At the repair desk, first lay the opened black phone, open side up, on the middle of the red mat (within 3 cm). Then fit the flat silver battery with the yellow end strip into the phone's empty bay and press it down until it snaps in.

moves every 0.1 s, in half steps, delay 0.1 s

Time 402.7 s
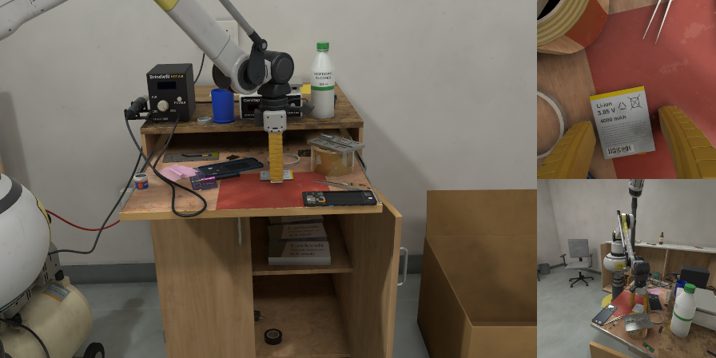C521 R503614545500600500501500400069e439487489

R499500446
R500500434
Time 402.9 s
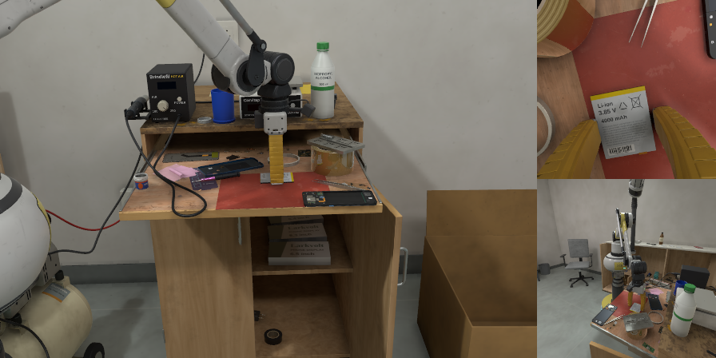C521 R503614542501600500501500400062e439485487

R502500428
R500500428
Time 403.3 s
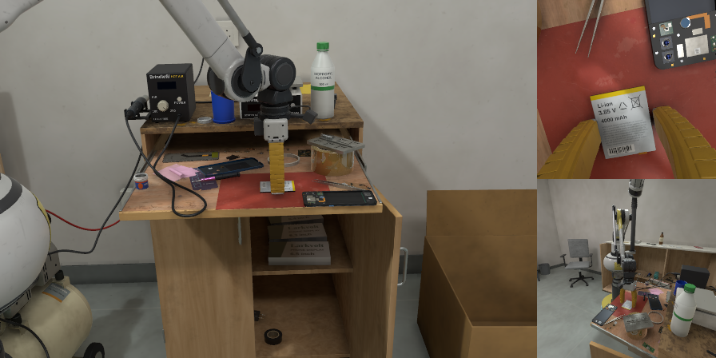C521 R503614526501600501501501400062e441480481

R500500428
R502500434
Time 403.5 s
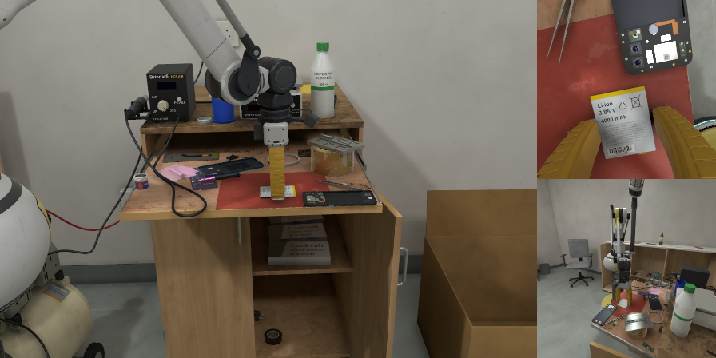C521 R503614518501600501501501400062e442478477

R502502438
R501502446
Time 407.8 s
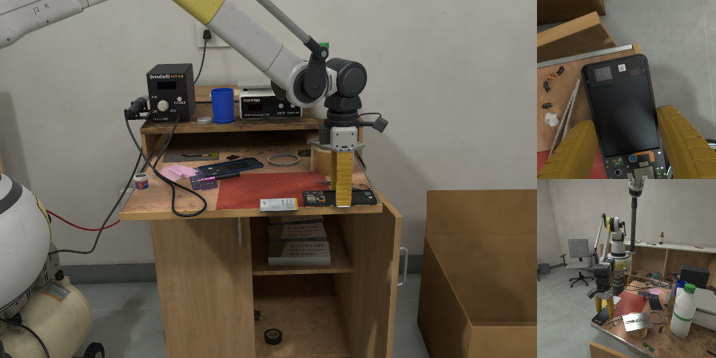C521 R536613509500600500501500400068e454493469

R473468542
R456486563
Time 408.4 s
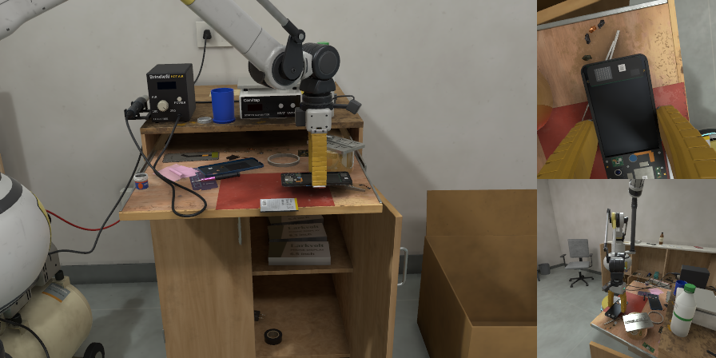C521 R523608522501600500501500400068e447484476

R415508513
R427510510
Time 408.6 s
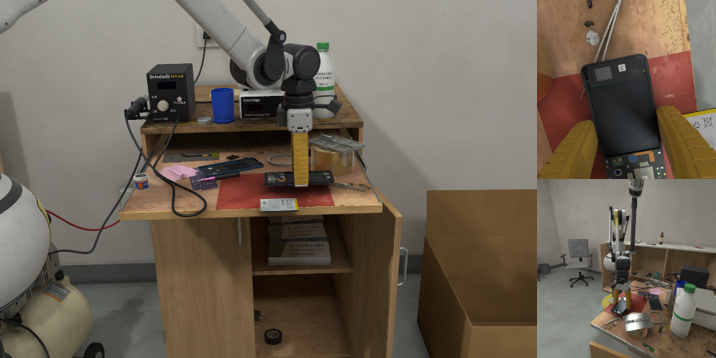C521 R513608525501600500501500400068e443480477

R449514507
R469516508
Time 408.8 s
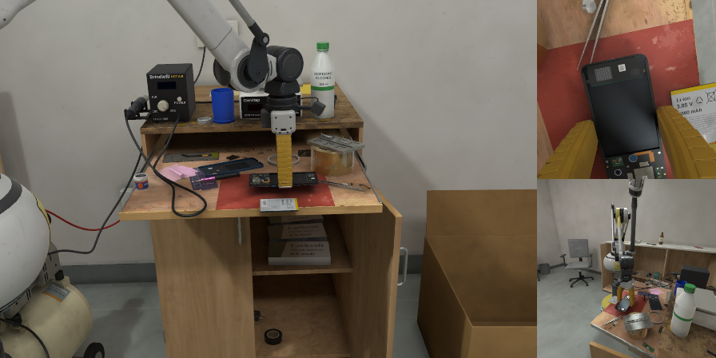C521 R505609526501600500501500400068e440477479

R486510505
R496504502
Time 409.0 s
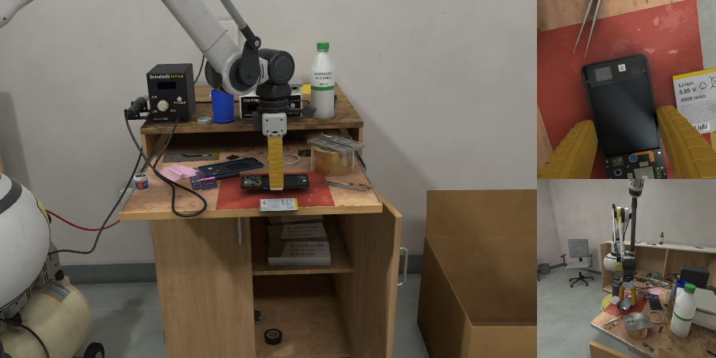C521 R502611526501600500501500400068e440477480

hold
hold
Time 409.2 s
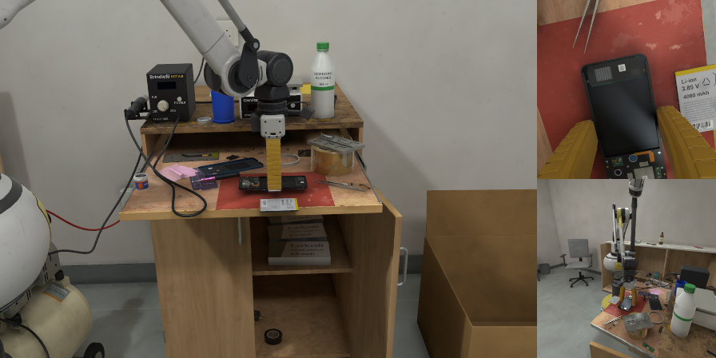C521 R501612527500600500501500400068e440477480

R500506500
R500514500
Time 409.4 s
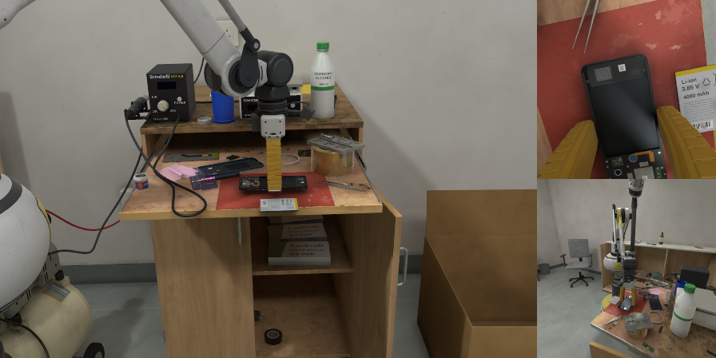C521 R501612527500600500501500400068e440478480

R500514500
R500510500500498500513
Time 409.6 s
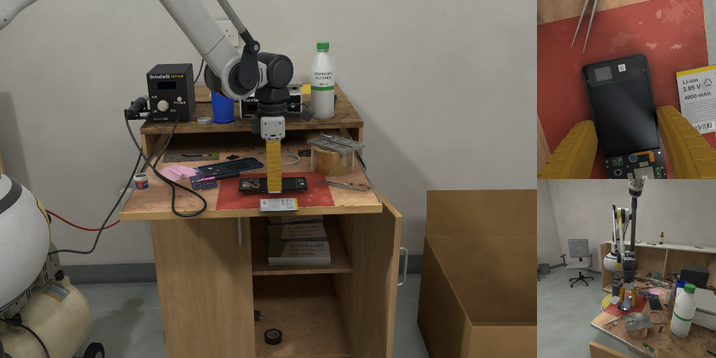C521 R501613527500600500501500400068e440479481

R500506500
hold
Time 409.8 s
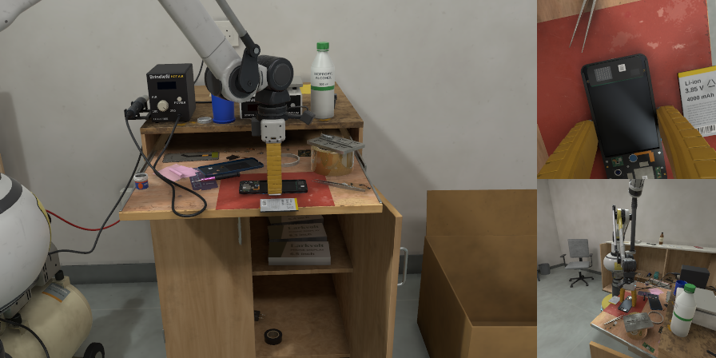C521 R501614527500600500501500400068e440479481

hold
hold
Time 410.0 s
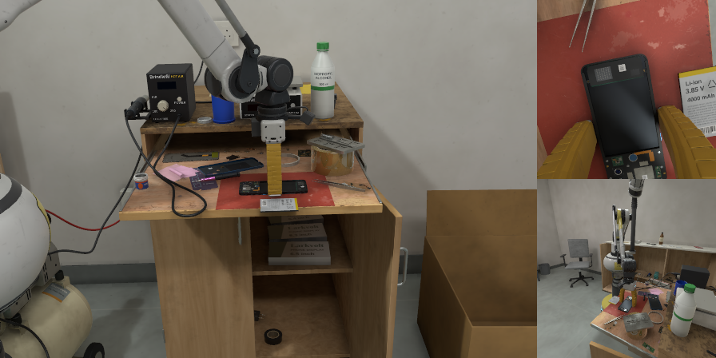C521 R501614527500600500501500400071e441480481

hold
hold
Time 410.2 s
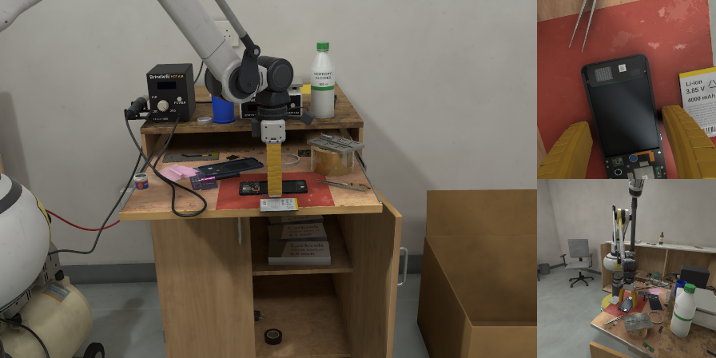C521 R501614527500600500501500400080e441480481

hold
R500482498500504500500
R500464496500510500514
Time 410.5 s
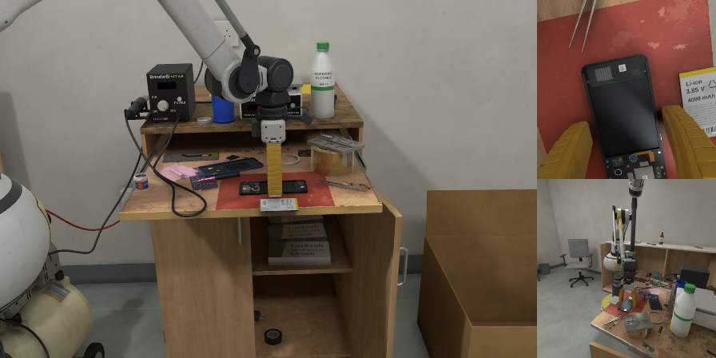C521 R501614527500600500501500400080e441480481

R501458484500532500500
R502466472500552500500
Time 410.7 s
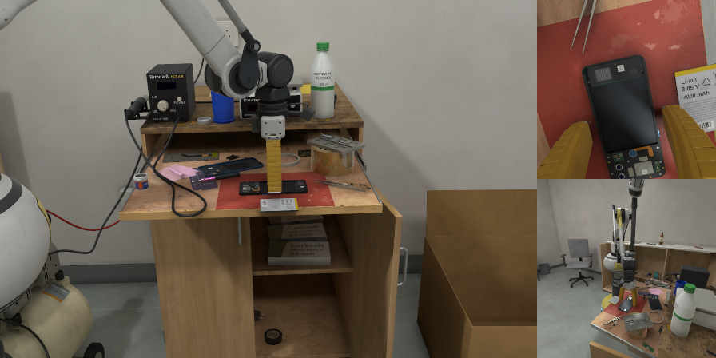C521 R501611526500600500498500400080e440477480

R502480462500564500500
R503494458500566500500
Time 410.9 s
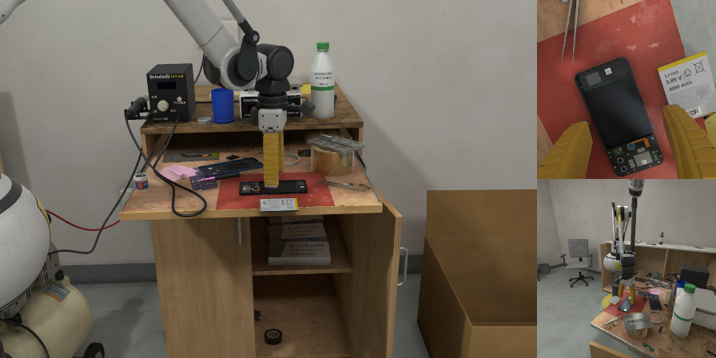C521 R501607524500600500480500402080e439474478

R503500456500566500500
R503502454500566500500
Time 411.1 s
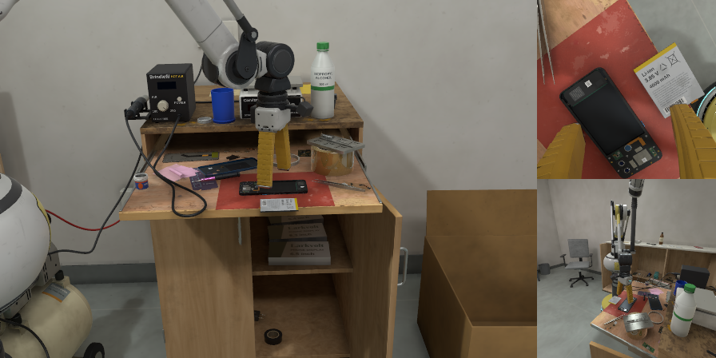C521 R501606519500600500457500410094e439472476

R501502456500564500500
R503502456500566502500
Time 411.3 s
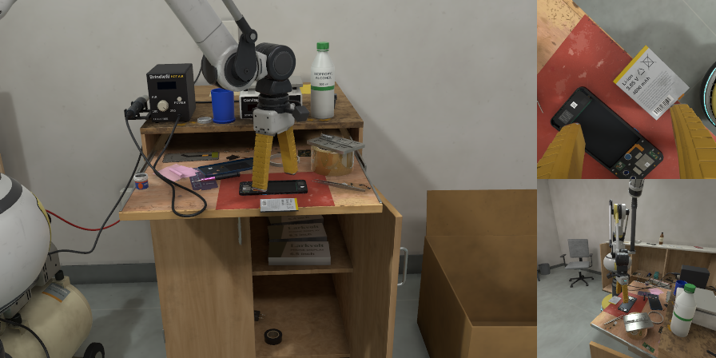C521 R502606515500600500437500423094e439470474

R503502456500564502500
R503502454500566500500
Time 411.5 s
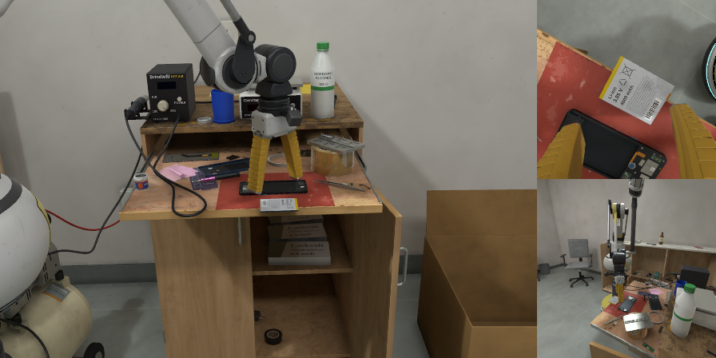C521 R502607510500600500420500440094e440470471

R503502456498564500500
R503502456498562500500
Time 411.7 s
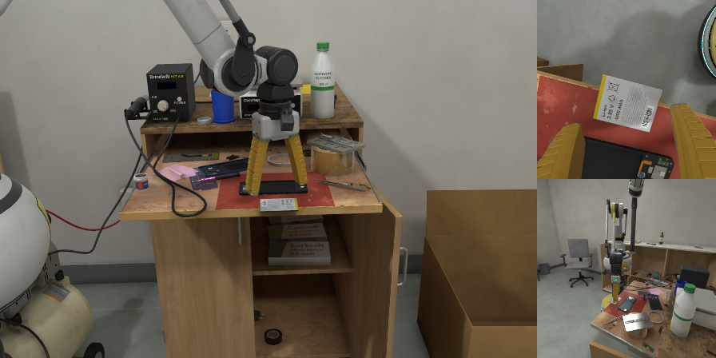C521 R502607505500600501408500461094e441469469

R503502458500550500500
R502500466500534500500
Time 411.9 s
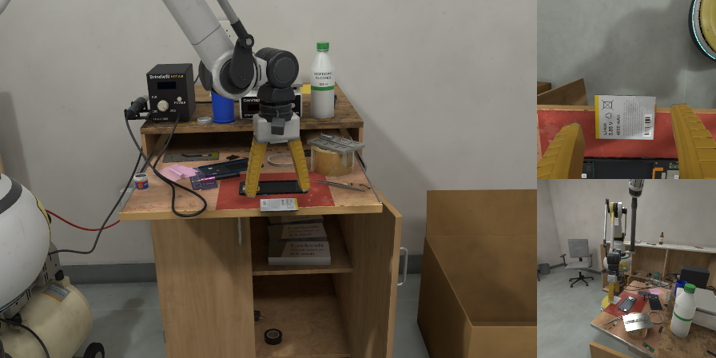C521 R503607500500600500401500483094e442468467

R501500480498518500500
R500502494
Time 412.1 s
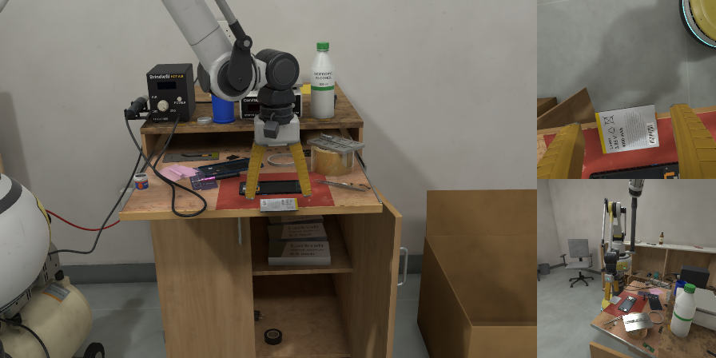C521 R503607496500600501400500497094e442467465

hold
R500500500
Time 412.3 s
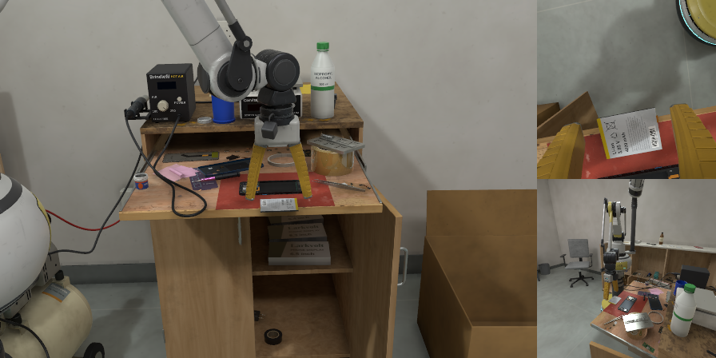C521 R503607496500600500400500500094e442467465

R500502500
R500512500
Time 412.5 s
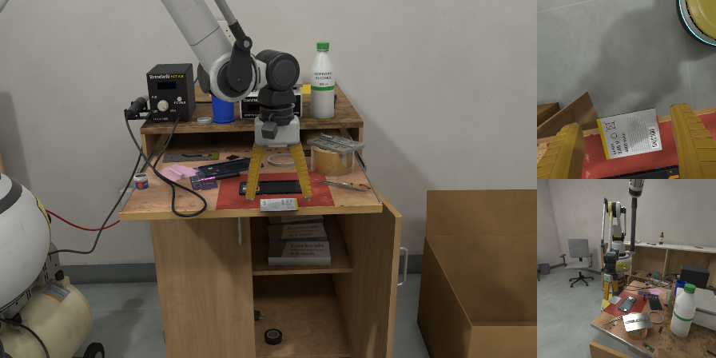C521 R503607496500600500400500499094e442467465

R500524502
R502530502
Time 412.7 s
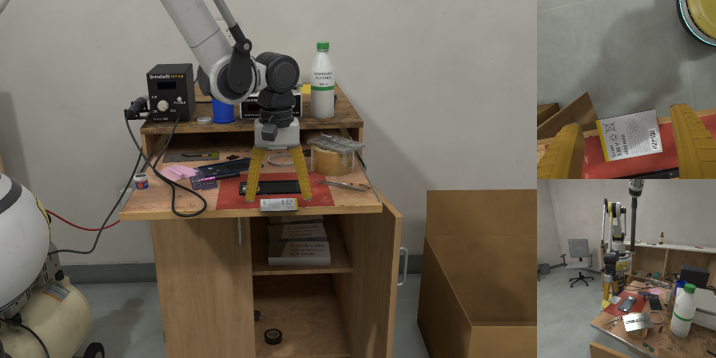C521 R503609496500600500400500499094e443468465

R500530502
R500524500
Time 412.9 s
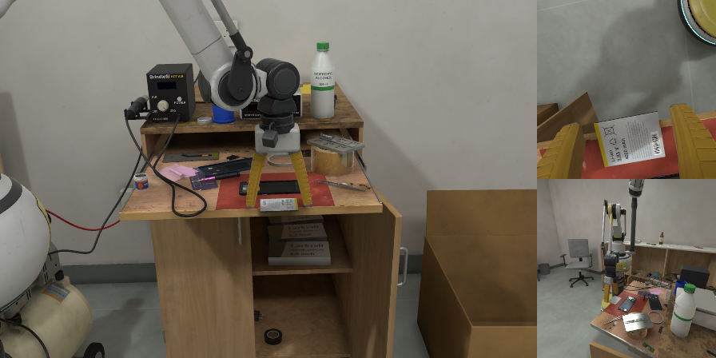C521 R503612496500600500400500499094e444470466

R500516500
R500510500
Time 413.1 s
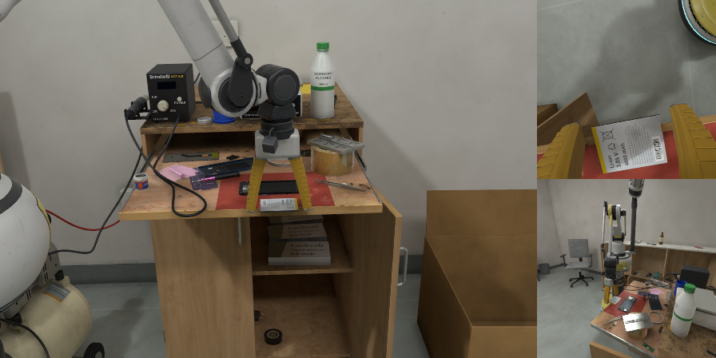C521 R503615496500600500400500499094e445473467

hold
hold
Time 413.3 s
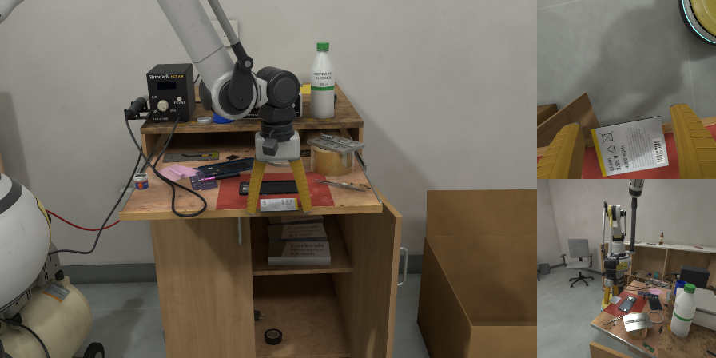C521 R503616496500600500400500499094e445473467

R500498500500500500479
hold
hold
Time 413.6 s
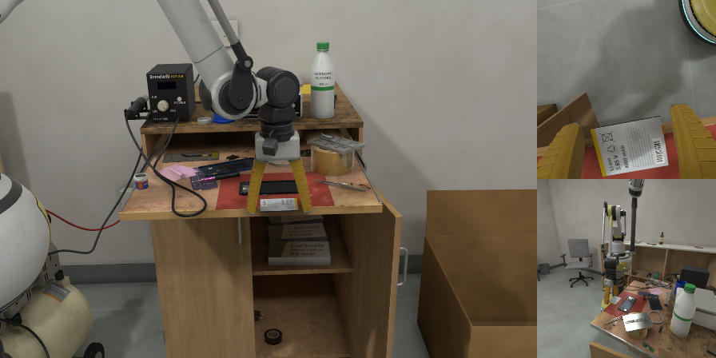C521 R503615496500600500400500499094e445473467

hold
hold
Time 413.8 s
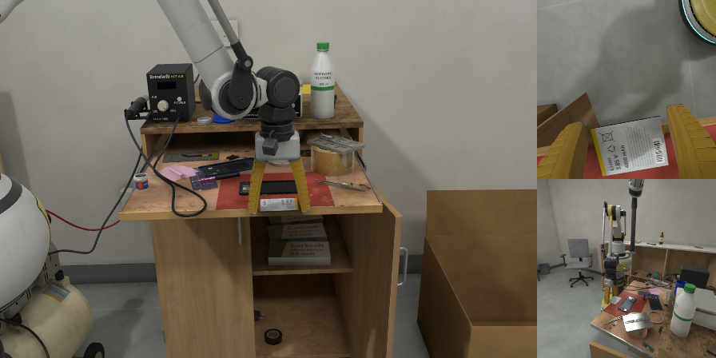C521 R503615496500600500400500499079e445473467

hold
hold
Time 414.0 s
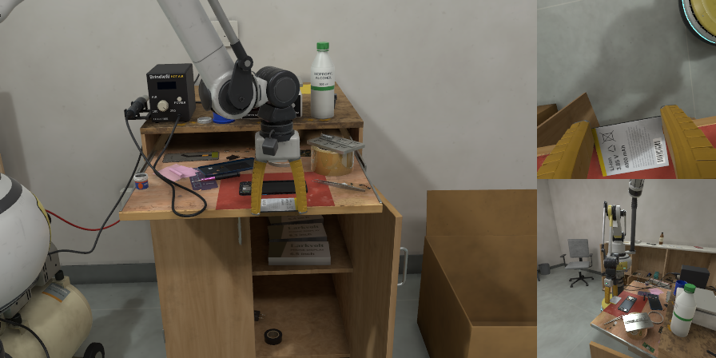C521 R503615496500600500400500499076e445473467

hold
R500490500
R500480504
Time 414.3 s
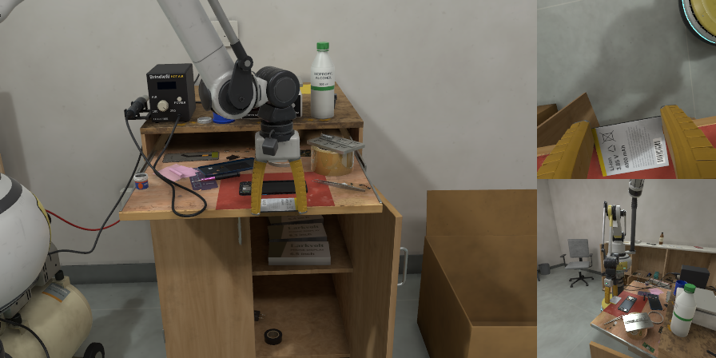C521 R503615496500600500400500499076e445473467

R499474522
R499476542
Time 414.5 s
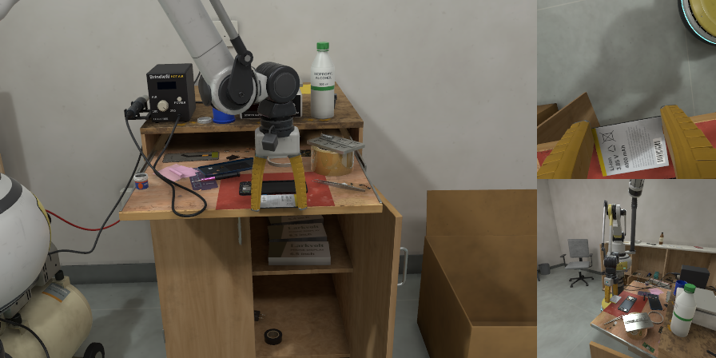C521 R503613496500600500400500499076e445472467

R500482560496500500500
R500488570492500502500
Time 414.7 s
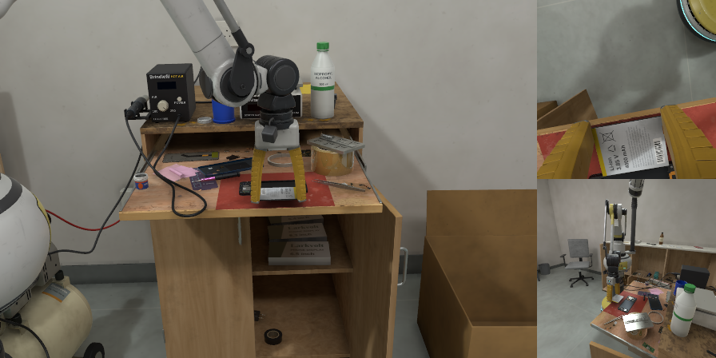C521 R503610502500600499400500499076e443471468

R500496574488500501500
R500502570490500499500
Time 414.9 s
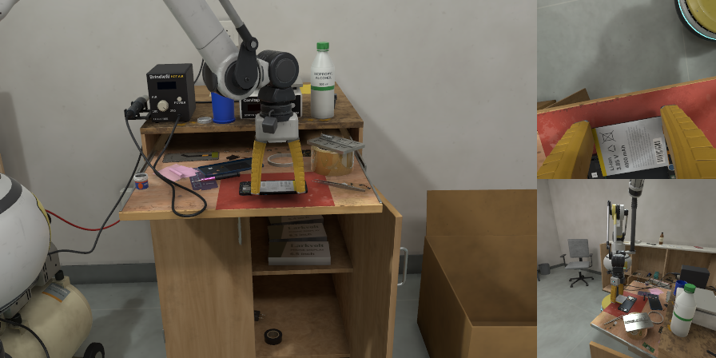C521 R503609510499600495400499499076e442472472

R501504554494500498500
R500504536
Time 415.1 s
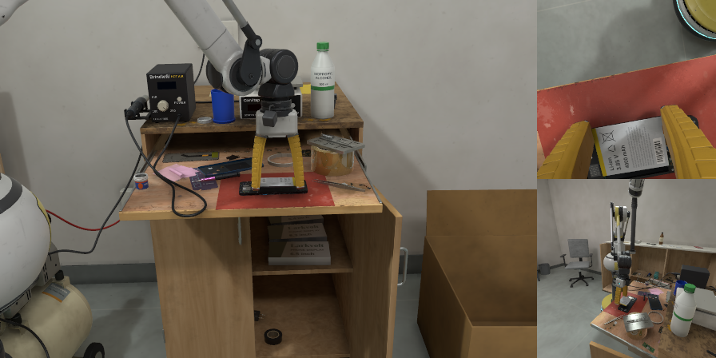C521 R503609517500600491400500499076e441475477

R499502520500500500500
hold
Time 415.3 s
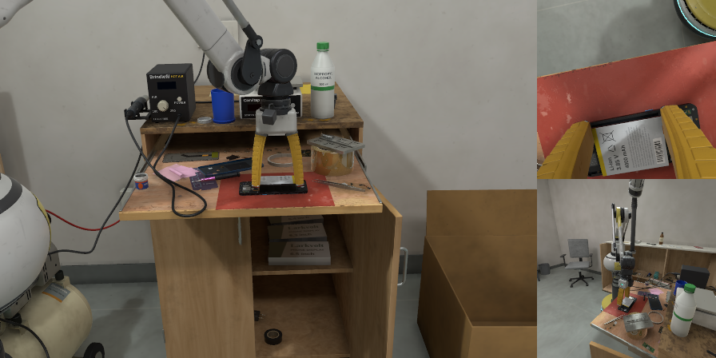C521 R503610520500600491400500499076e440477479

hold
hold
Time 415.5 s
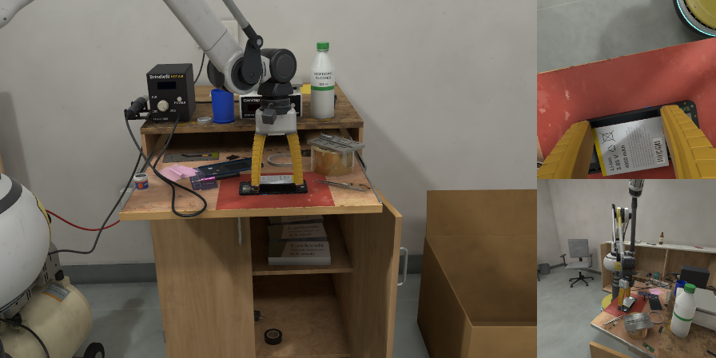C521 R503610520500600491400500499076e440477480

hold
R504506498498498500500
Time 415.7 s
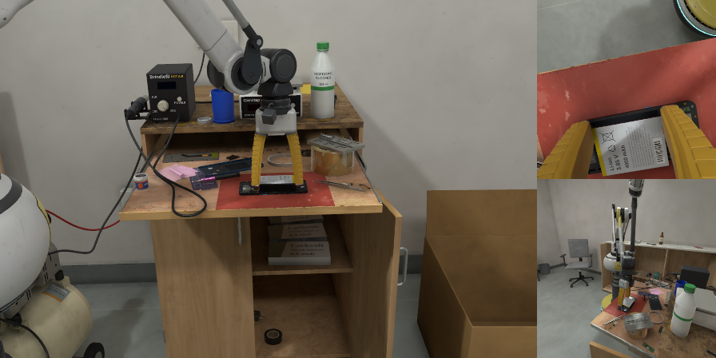C521 R503610520500600491400500499076e440477480

R506512498496498500500
R504514498
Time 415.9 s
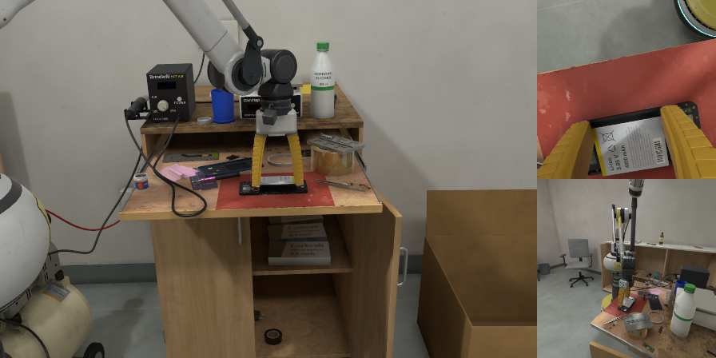C521 R503611520500599490400500498076e440477480

R500512500498500500510
hold
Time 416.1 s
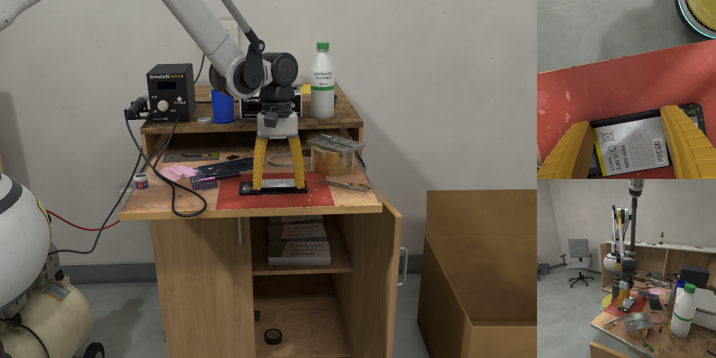C521 R503612520500599489400500498076e441479480

hold
hold
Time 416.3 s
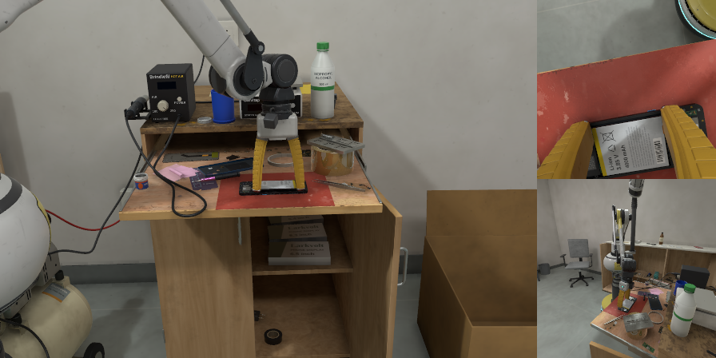C521 R503613520500599489400500498084e441480481

hold
hold
R502486506504500500500
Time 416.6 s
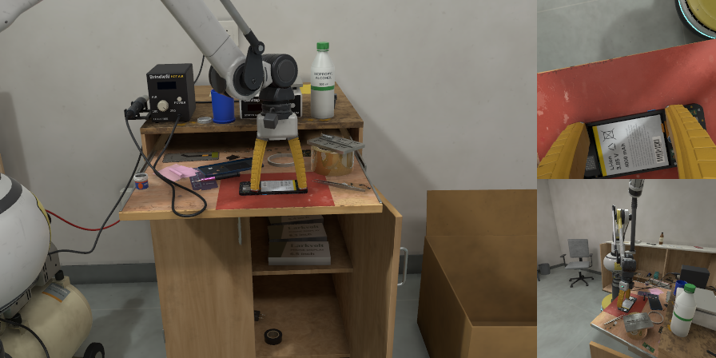C521 R503613520500599489400500498086e441480481

R501476514510500501460
R498482526516500499460
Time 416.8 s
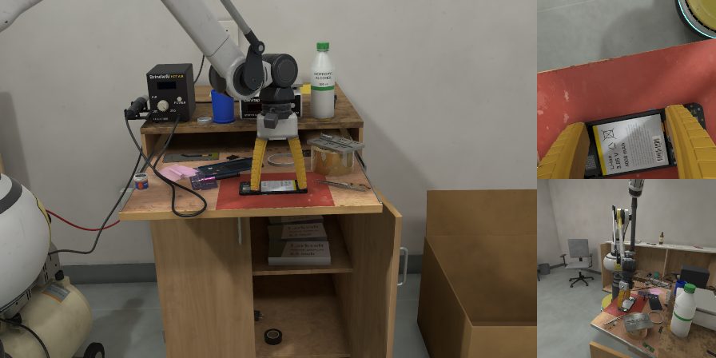C521 R503612521500599490400500498086e441479480

R498498534516500499460
R500512526512500501500
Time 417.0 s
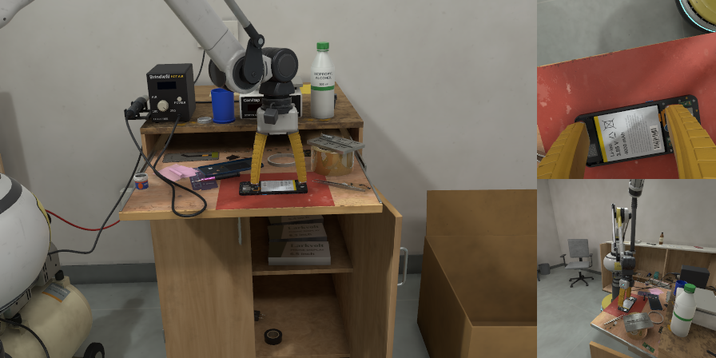C521 R503609523500600495400500498086e440477479

R501518512506500500460
R500520502502500500482
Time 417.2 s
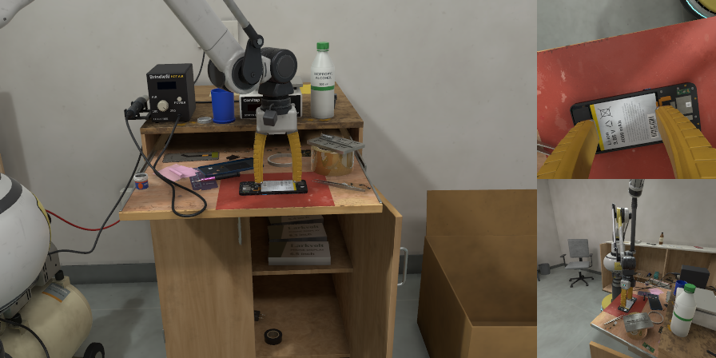C521 R503610526500600499400500498054e440478480

R498516502
R500516500
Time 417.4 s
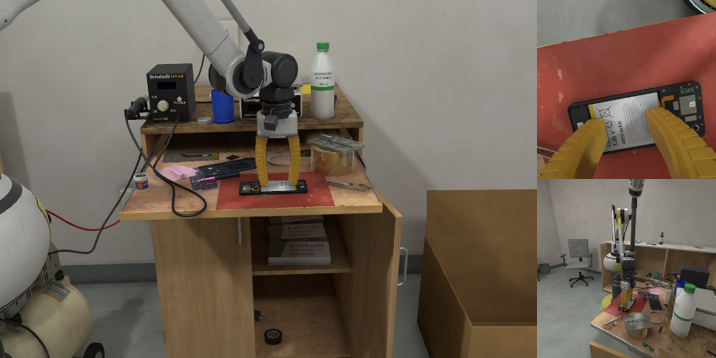C521 R503612526500600500400500498046e441479480

R502520500
R500518500
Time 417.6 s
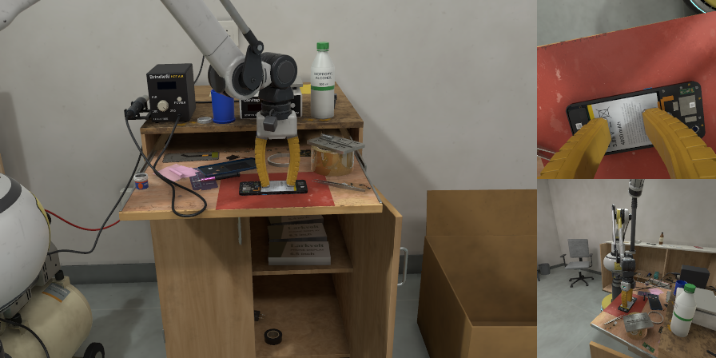C521 R503613526500600500400500498038e441479480

R500518500500500500497
hold
